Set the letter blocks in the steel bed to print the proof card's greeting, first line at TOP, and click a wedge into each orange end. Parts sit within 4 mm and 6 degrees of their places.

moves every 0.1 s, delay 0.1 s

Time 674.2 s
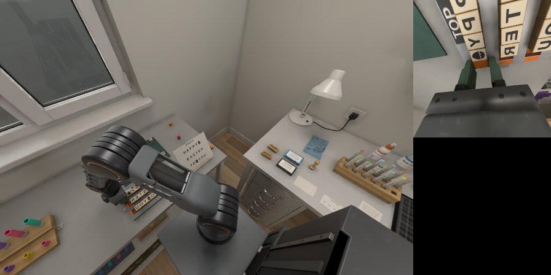C548 R396679305500600500569500428033e449564293

hold
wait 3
R500492500
R500484500500499500500
R507482501500497500500
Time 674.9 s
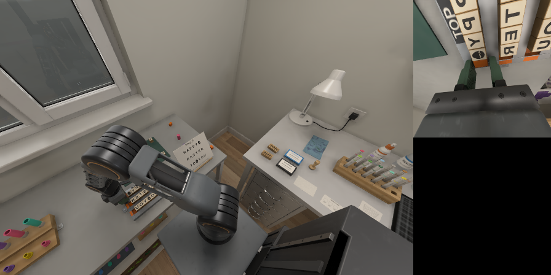C548 R396678305500600500569500428030e449563292

R517485503500494500500
R530487506500489500500
R541490508500484500500
R550492511500479500500
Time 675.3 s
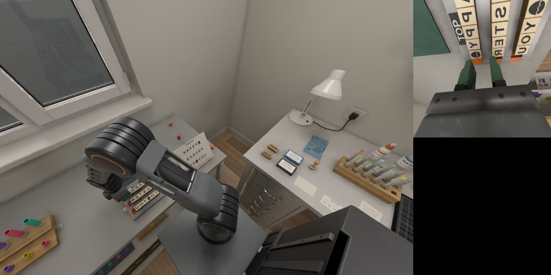C548 R403671306500600500576500435030e456556292

R556492513501475500500
R557491517501472501500
R555489521500469501500
R551488527501466500500
